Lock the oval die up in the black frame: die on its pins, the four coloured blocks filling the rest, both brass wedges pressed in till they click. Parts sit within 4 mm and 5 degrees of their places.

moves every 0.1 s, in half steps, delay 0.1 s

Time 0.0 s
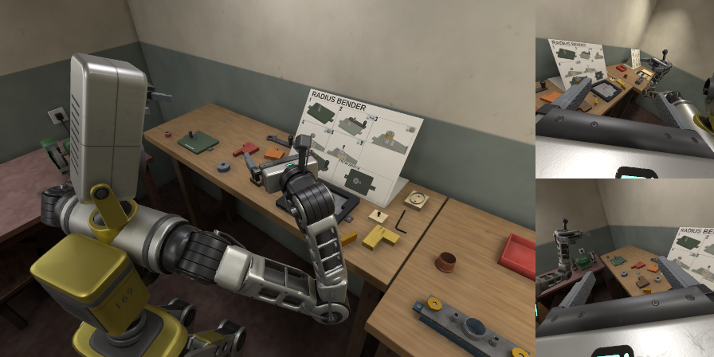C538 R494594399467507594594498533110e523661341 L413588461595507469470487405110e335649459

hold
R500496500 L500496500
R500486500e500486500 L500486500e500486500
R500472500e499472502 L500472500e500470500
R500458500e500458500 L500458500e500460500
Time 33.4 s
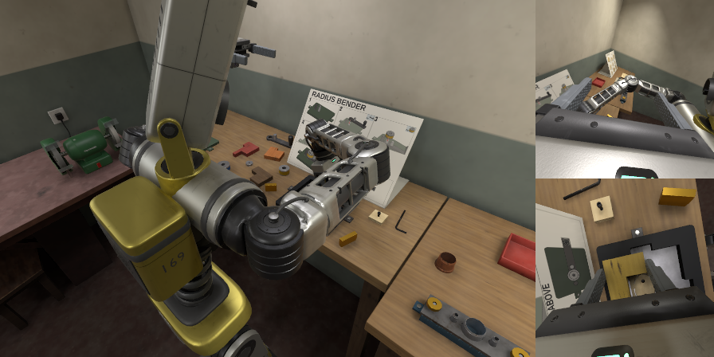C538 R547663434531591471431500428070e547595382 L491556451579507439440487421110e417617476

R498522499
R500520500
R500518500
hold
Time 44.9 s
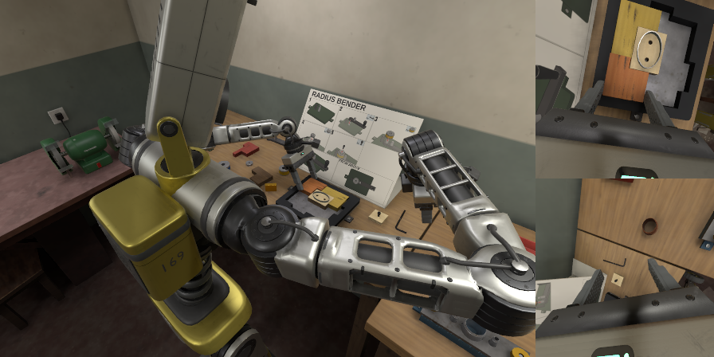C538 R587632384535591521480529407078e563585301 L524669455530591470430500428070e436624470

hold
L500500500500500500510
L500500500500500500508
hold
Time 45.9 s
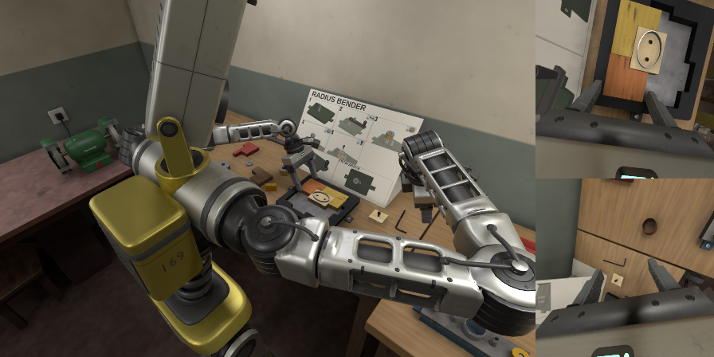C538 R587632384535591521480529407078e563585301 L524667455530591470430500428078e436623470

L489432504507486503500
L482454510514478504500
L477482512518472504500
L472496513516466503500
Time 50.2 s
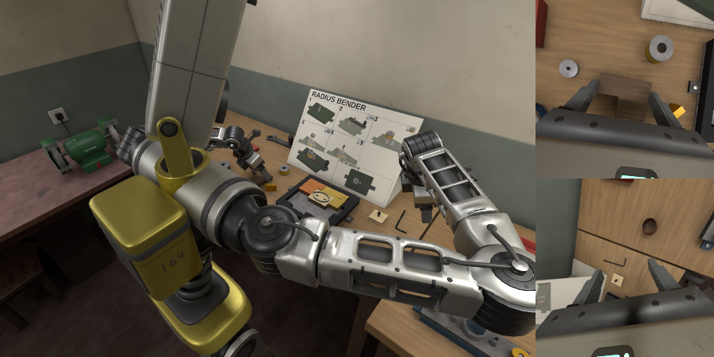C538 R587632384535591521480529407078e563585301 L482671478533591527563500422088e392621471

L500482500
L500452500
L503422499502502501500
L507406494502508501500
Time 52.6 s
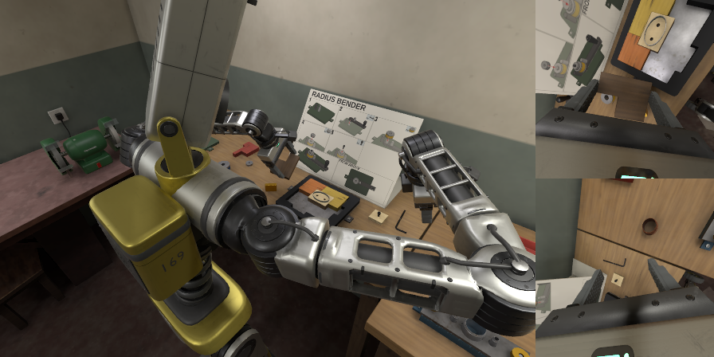C538 R587632384535591521480529407078e563585301 L507646455542588523450544426088e422614477

L508500482512534512500
L506498483511534514500
L504500482509534513500
L503500484508534512500
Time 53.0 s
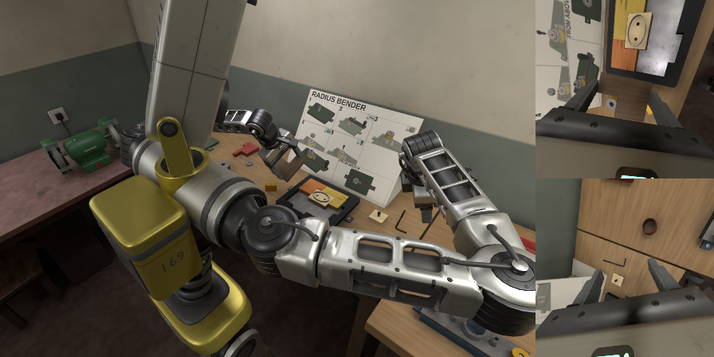C538 R587632384535591521480529407078e563585301 L509646451539590520429544445088e426611477

L500502485507534514500
L500502487507536514500
L498502486506536516500
L498502486504534515500
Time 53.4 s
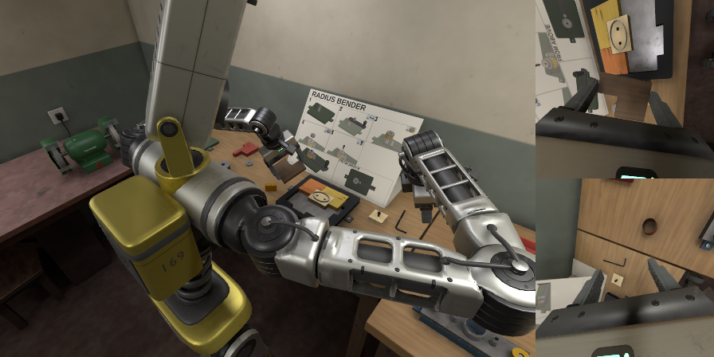C538 R587632384535591521480529407078e563585301 L509647448535592515413538469088e429609477

L498502486501534516500
L498504486501534516500
L497504488499534517500
L497504488499534517500
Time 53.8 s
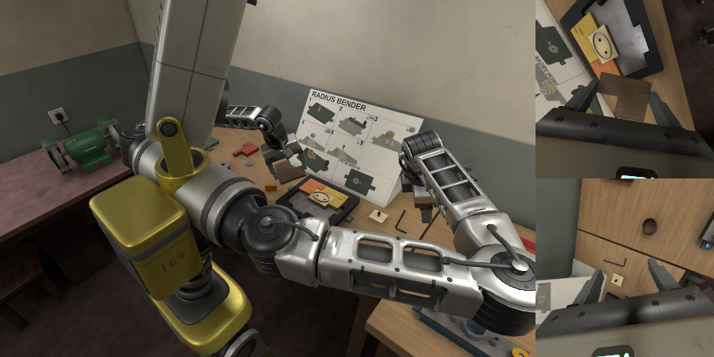C538 R587632384535591521480529407078e563585301 L508647445527596509404527493088e432607477

L497504488497534516500
L500504487494534517500
L501504487492532518500
L503506488490532517500
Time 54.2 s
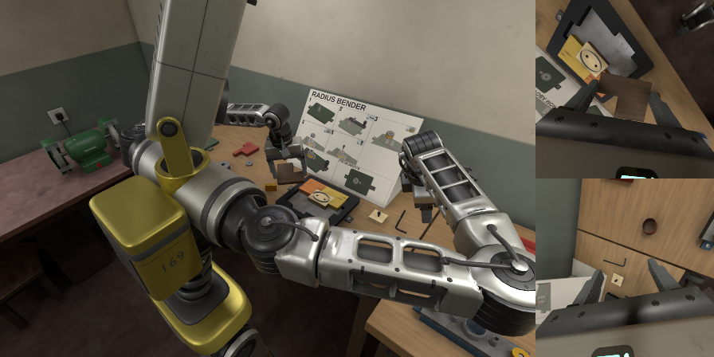C538 R587632384535591521480529407078e563585301 L508648442515599500403515517088e436606476

L505506489490532517500
L506504487487532518500
L508504486485530517500
L510506487485528517500
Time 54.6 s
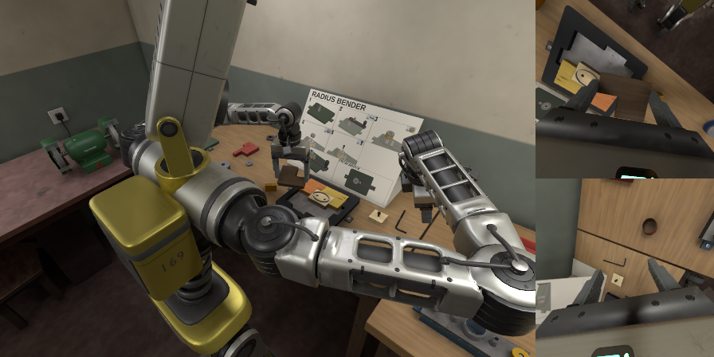C538 R587632384535591521480529407078e563585301 L509649439500599489408504539088e442605474

L512506488483528518500
L515504487481528518500
L517504488479528517500
L517506488479528517500e545488474
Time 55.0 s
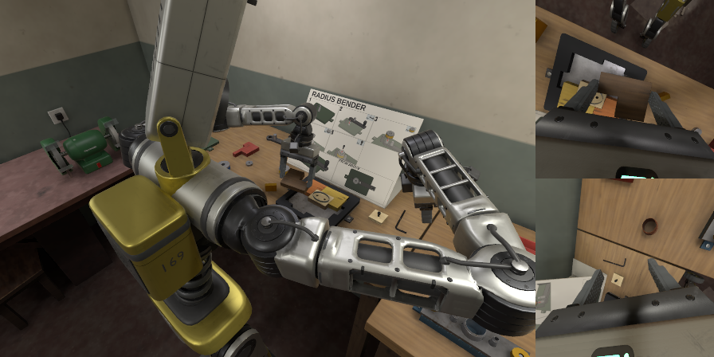C538 R587632384535591521480529407078e563585301 L512651437483596478418499558088e451606470

L516518490483522514500e539486476
L512534492488514508500e527508479
L506546496494508504500e514522484
L503548499
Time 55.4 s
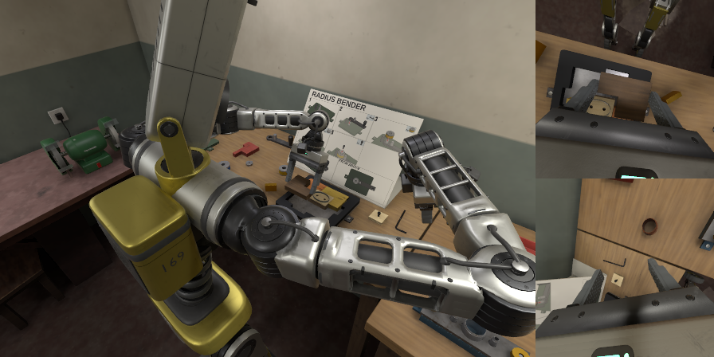C538 R587632384535591521480529407078e563585301 L515656435471591470428500569088e459605464

L500534500500500500500
L500516500
hold
hold
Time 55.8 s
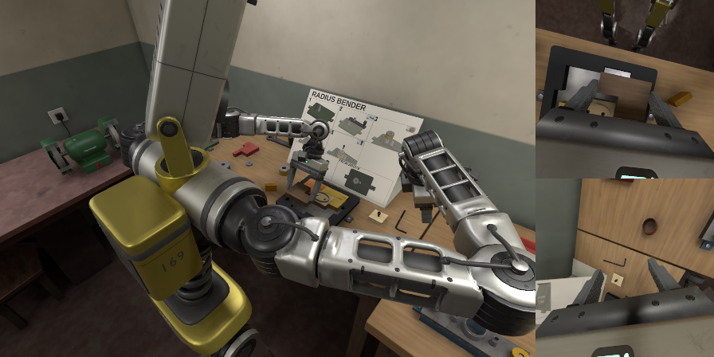C538 R587632384535591521480529407078e563585301 L515662435471591470428500569088e460609463

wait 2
L500510500
L500522500
L500526500
L500522500
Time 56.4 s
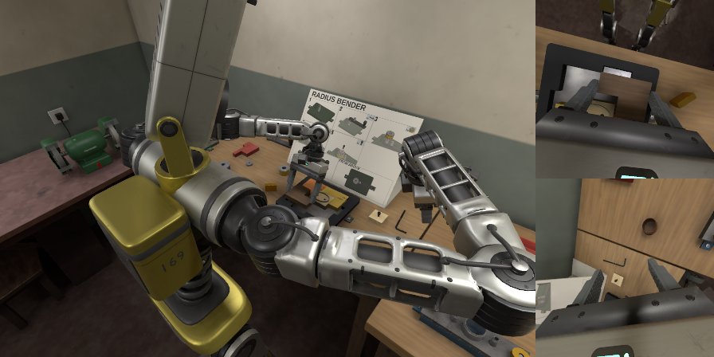C538 R587632384535591521480529407078e563585301 L515665435471591470428500569088e460610463

L500518500
L500518500
hold
hold
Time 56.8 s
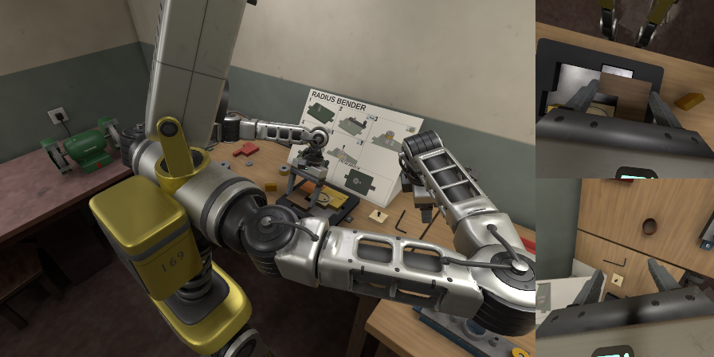C538 R587632384535591521480529407078e563585301 L515669435471591470428500569088e460612462

hold
L500500500500500500510
L500500500500500500508
hold
hold
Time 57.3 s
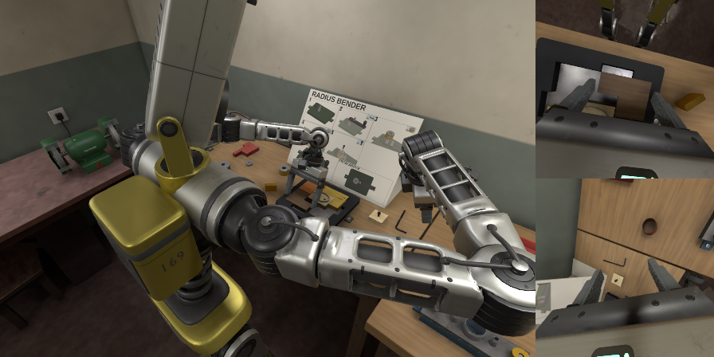C538 R587632384535591521480529407078e563585301 L515669435471591470428500569096e460612462

hold
hold
L500474500
L500448500
L499430506503496497500
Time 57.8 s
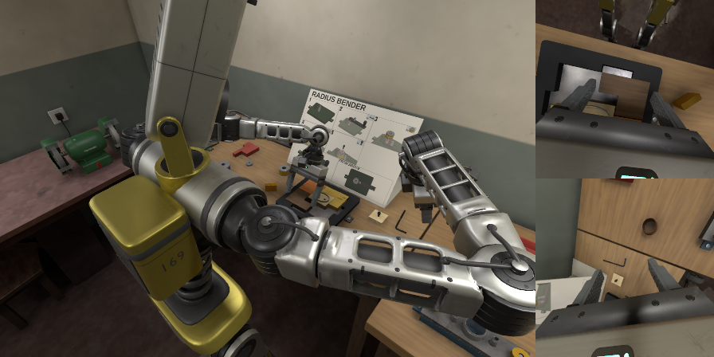C538 R587632384535591521480529407078e563585301 L515665435471591470428500569096e460611462

L496430514510492493500
L492452523517486488500
L490480531522480486500
L489492534523476484500
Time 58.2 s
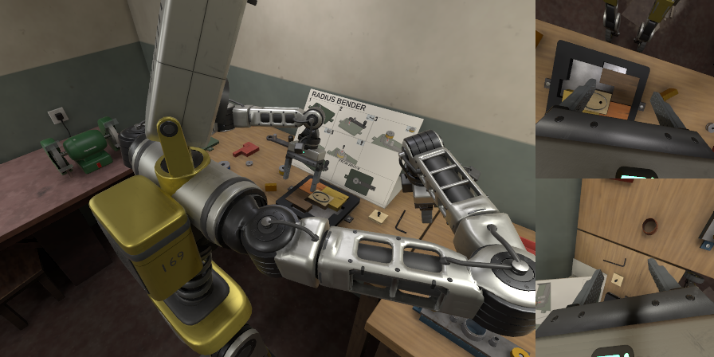C538 R587632384535591521480529407078e563585301 L514653438479595476423499563096e456604467

L489494534522474481500
L489494533521474483500
L489496533518472484500
L489496533516470483500
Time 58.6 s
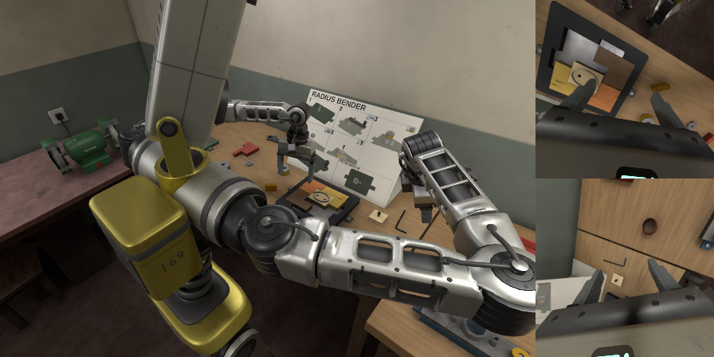C538 R587632384535591521480529407078e563585301 L511652445495599490412500547096e447602473

L489498534516470483500
L489498534514470484500
L489498534512468483500
L488498532511468485500
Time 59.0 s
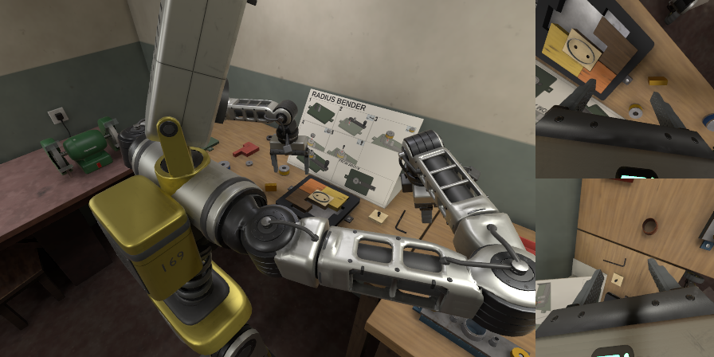C538 R587632384535591521480529407078e563585301 L509651453509600501404508526096e438601476

L488498532509468484500
L487500534507466485500
L487500534507466485500
L487498534504466486500
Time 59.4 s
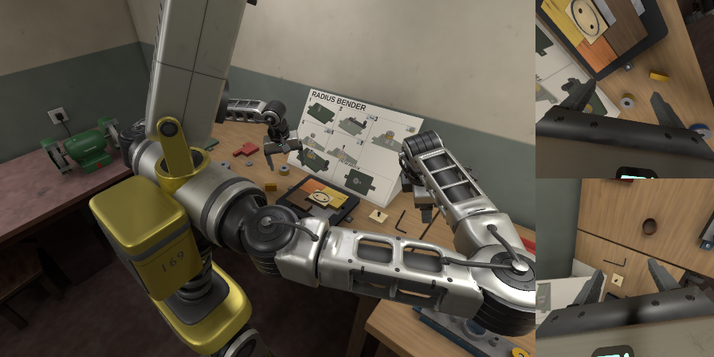C538 R587632384535591521480529407078e563585301 L506651460518598511402518502096e429601478

L487498534504466486500
L487500534502464486500
L487500534500464487500
L486498535500466487500
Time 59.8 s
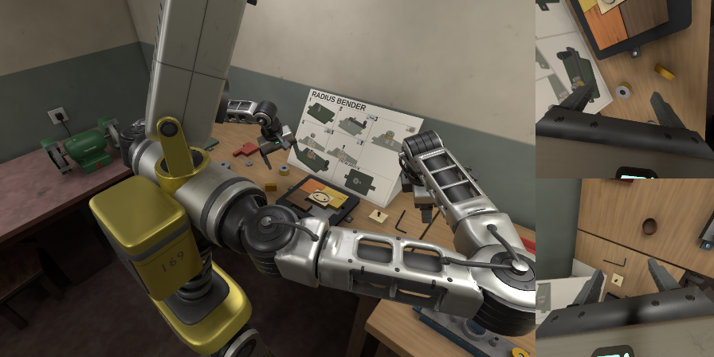C538 R587632384535591521480529407078e563585301 L503651467524595519407529477096e422602479

L486496535500466487500
L484498535497464488500
L483498536497464488500
L483496536497464488500
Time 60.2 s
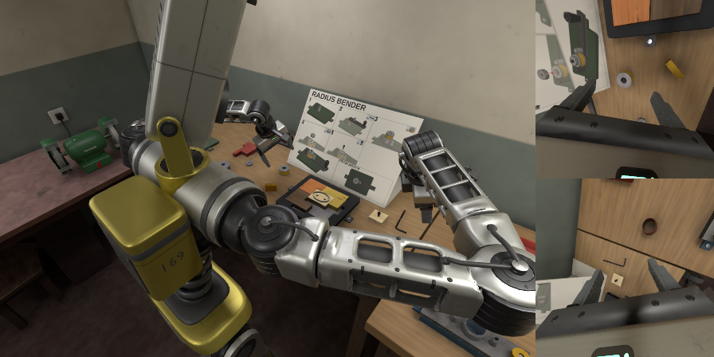C538 R587632384535591521480529407078e563585301 L500651475528593524420536453096e416603480

L483496536495466487500
L483496536494466489500
L482496538494464489500
L482494540494464489500
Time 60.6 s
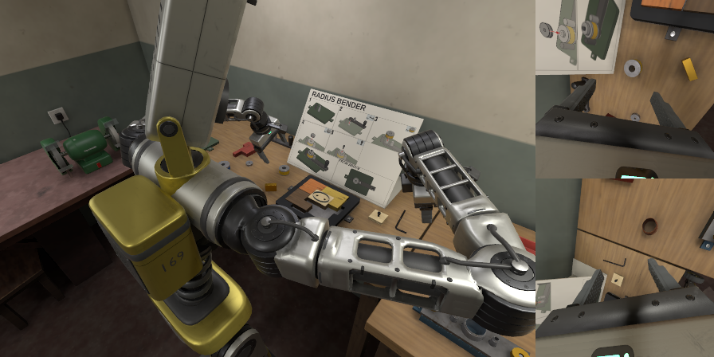C538 R587632384535591521480529407078e563585301 L497650483529591529438541433096e410604479

L480496539492466490500
L480496539492466490500
L479496541492464490500
L479494541492464490500
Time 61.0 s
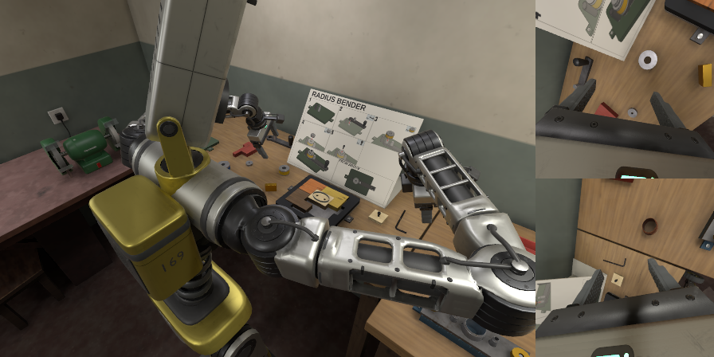C538 R587632384535591521480529407078e563585301 L492649492529591531462540417096e405604479

L477496540490466489500
L477498540490466489500
L475500541490466489500
L475500539490466489500
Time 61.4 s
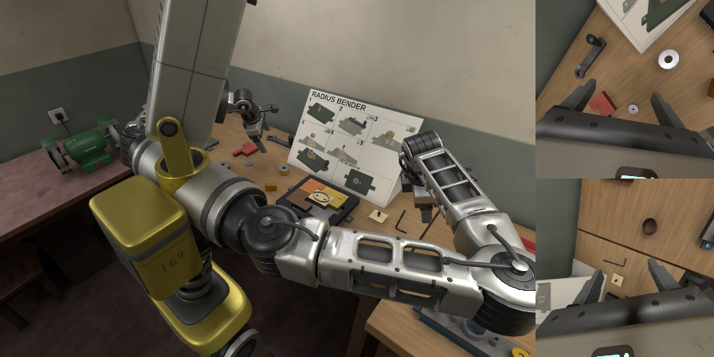C538 R587632384535591521480529407078e563585301 L488648500528591532488536407096e401604478

L475502539490466489500
L475504539490466489500
L475506541488466488500
L475506541488466488500
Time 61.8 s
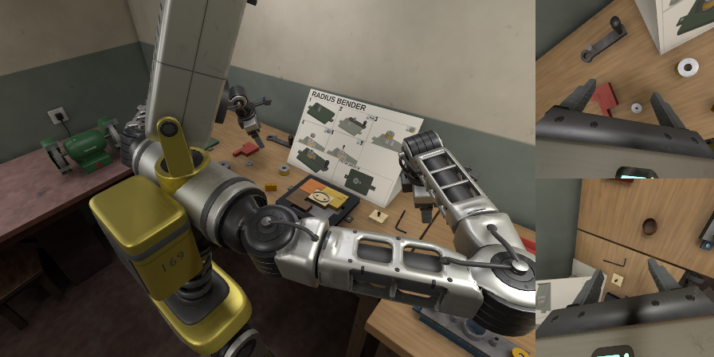C538 R587632384535591521480529407078e563585301 L482649509528591531515528405096e397604477

L474508538488466488500
L474510538489468486500
L474512538489468486500
L474514538488468488500e486496496
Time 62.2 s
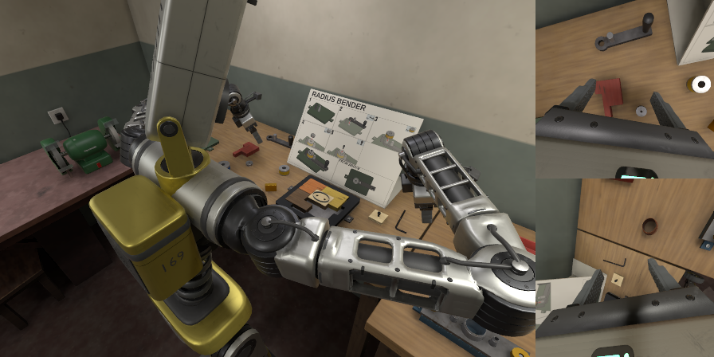C538 R587632384535591521480529407078e563585301 L476650518529591530541516410096e393604476

L472516538488466488500
L473520536489468486500
L477528531488472488500
L486536522493482492500
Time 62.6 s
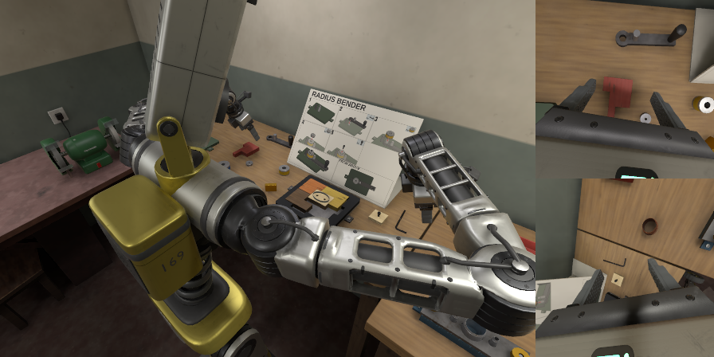C538 R587632384535591521480529407078e563585301 L471654525531591529562503422096e391604475

L494540508497492497500
L499526502
hold
L500500500
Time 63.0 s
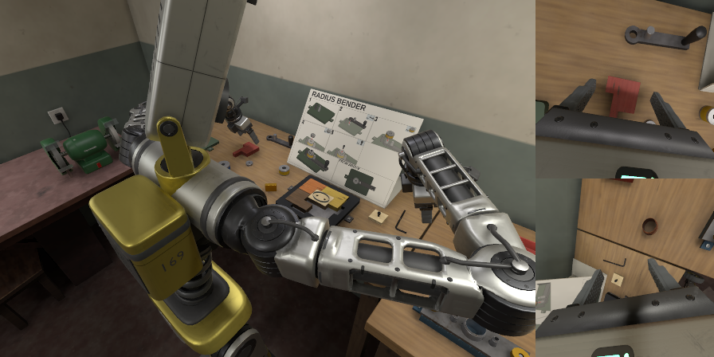C538 R587632384535591521480529407078e563585301 L469661528532591528567500426096e390606475

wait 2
L498518499500500500489
L498534499
L498538499
L500532500
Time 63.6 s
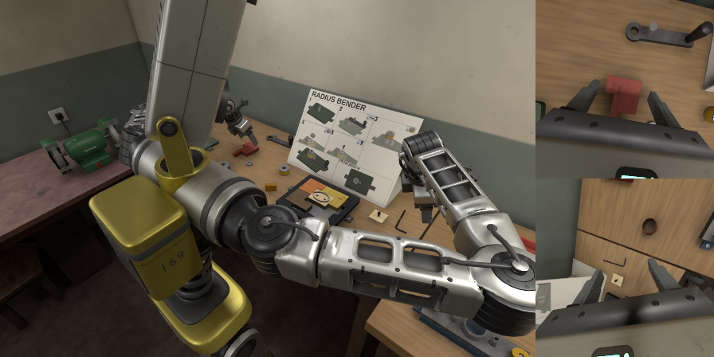C538 R587632384535591521480529407078e563585301 L469664527532591528567500426085e390607475

L500526500
L500522500
L500512500
hold
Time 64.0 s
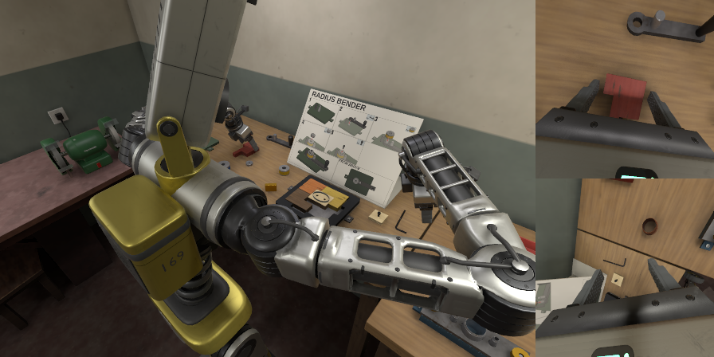C538 R587632384535591521480529407078e563585301 L469670528532591528567500426085e391609474

hold
L500500500500498500472
hold
hold
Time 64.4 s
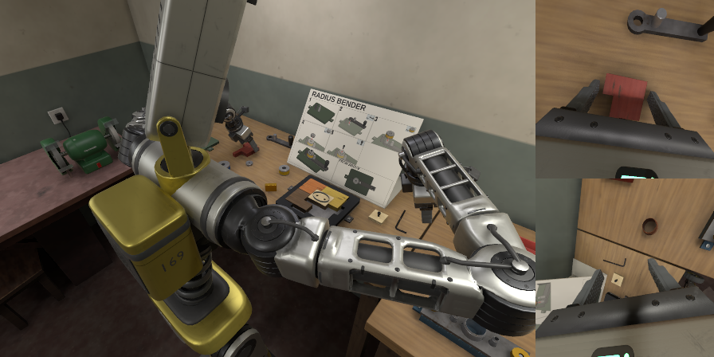C538 R587632384535591521480529407078e563585301 L469671527531591529567500426071e391609474

hold
L501494498
L501470498
L500440500500502500500
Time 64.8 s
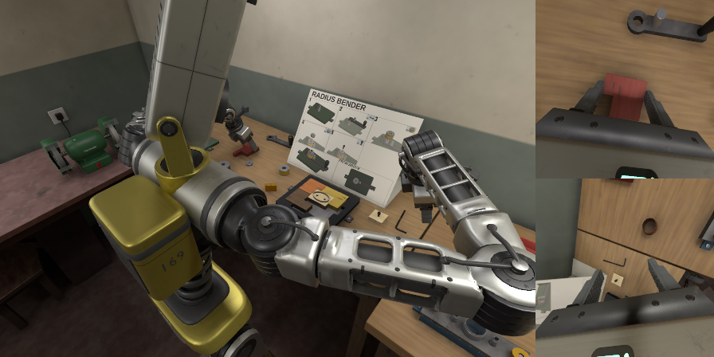C538 R587632384535591521480529407078e563585301 L469670527531591528567500426070e391609474

L505416494500504500500
L514410478501508503500
L531432451506518507500
L545464426507528508500
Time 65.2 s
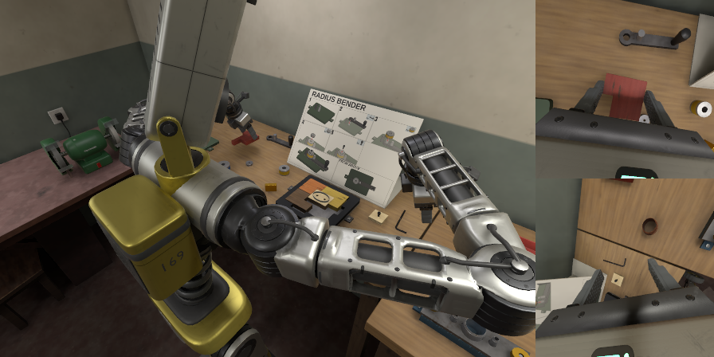C538 R587632384535591521480529407078e563585301 L471653524532591528564502423070e390605475

L553484412508532510500
L555490409507534510500e526496510
L556492407507534510500
L554494406505534509500
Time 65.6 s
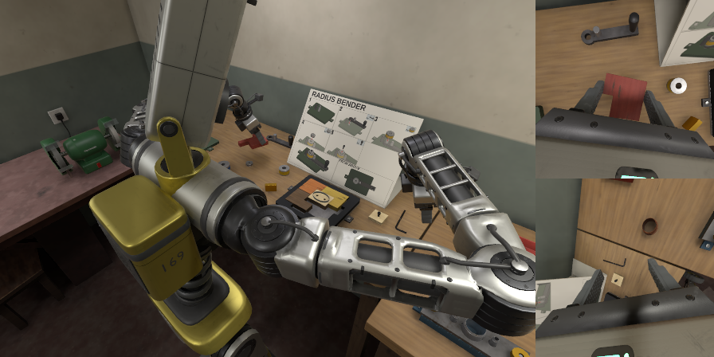C538 R587632384535591521480529407078e563585301 L482649505532591526543511410070e394604476

L554496406505536509500
L554498406503536508500
L552498405501536507500
L550500404501536507500
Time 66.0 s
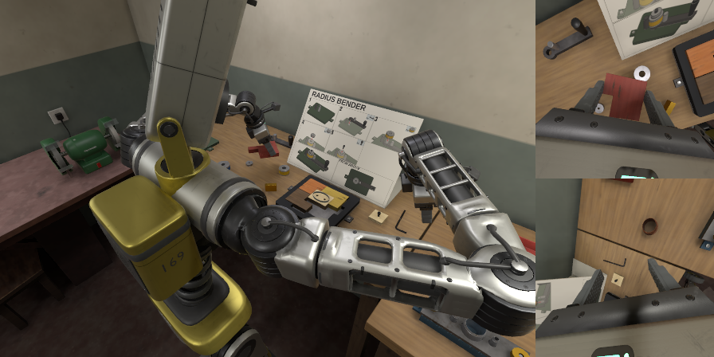C538 R587632384535591521480529407078e563585301 L494648485532592521517516403070e403605478

L552500405500536504500
L552502405498536504500
L552504405498536504500
L553504408497536503500
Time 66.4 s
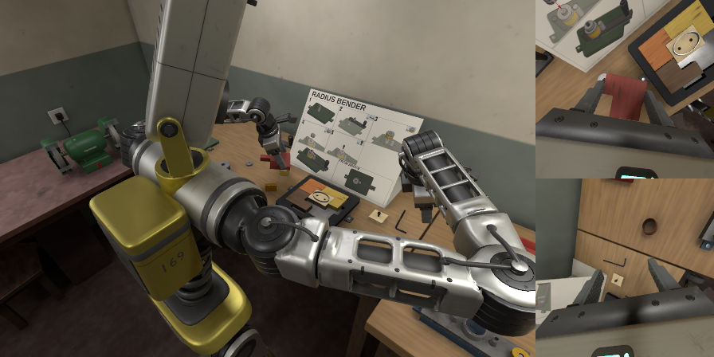C538 R587632384535591521480529407078e563585301 L505649464533594512490516402070e417607479

L556504411496536500500
L554504415494536499500
L554504417492536498500
L554504421489536499500
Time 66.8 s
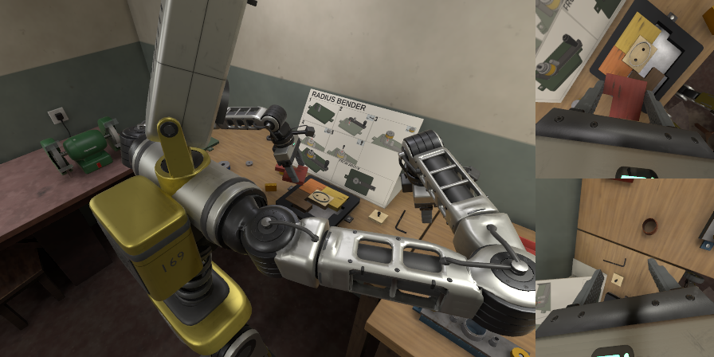C538 R587632384535591521480529407078e563585301 L517650445534594500464513408070e432610476

L552506425487534499500
L550506429486534498500
L548506434484532497500
L545510441484530497500
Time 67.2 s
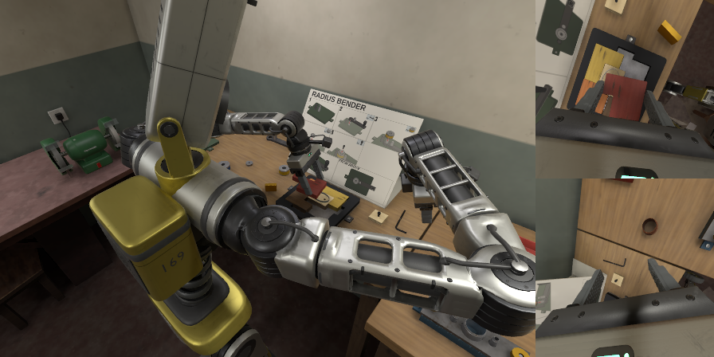C538 R587632384535591521480529407078e563585301 L528651429532593482441505419070e445612471

L531528457488520497500
L518544475493512497500
L507548490
L501540498
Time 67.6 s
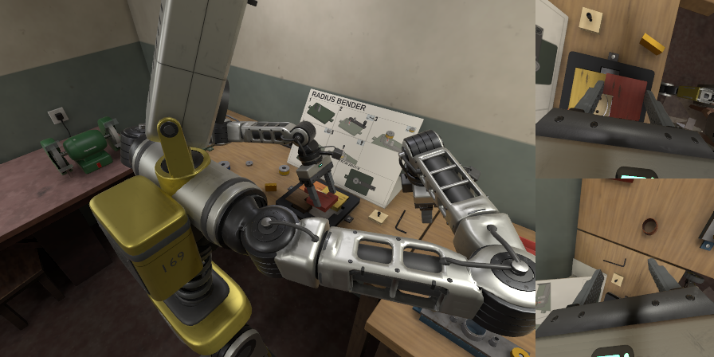C538 R587632384535591521480529407078e563585301 L534658421530591470430500428070e452617466

L500524500
hold
hold
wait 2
L499508502
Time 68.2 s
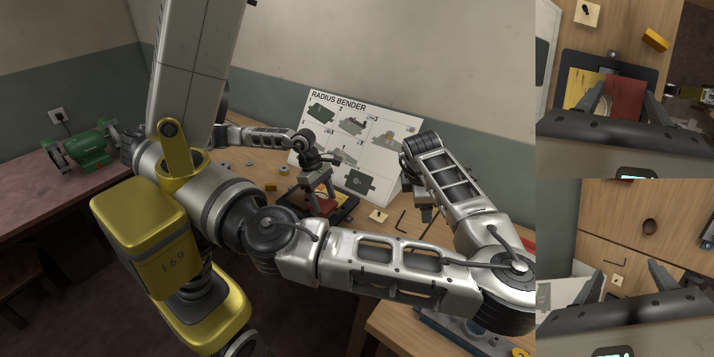C538 R587632384535591521480529407078e563585301 L534662421530591470431500428070e451619465

L499518502
L500520500
L500518500
L500516500
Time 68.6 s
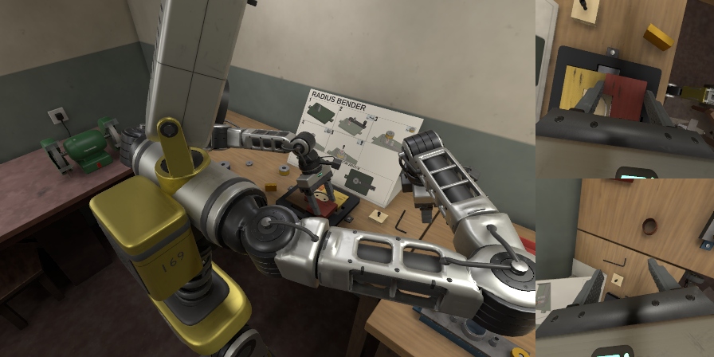C538 R587632384535591521480529407078e563585301 L534665421531590470431500428070e451620465

L500514500
L500508500
hold
hold
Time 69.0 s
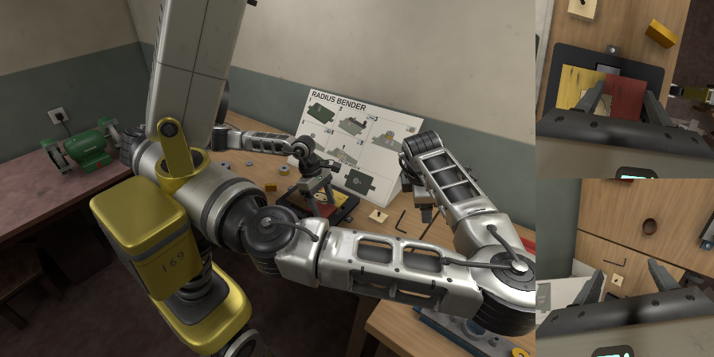C538 R587632384535591521480529407078e563585301 L534668421531591471431500428070e450622464

L500500500500500500510
L500500500500500500508
hold
hold
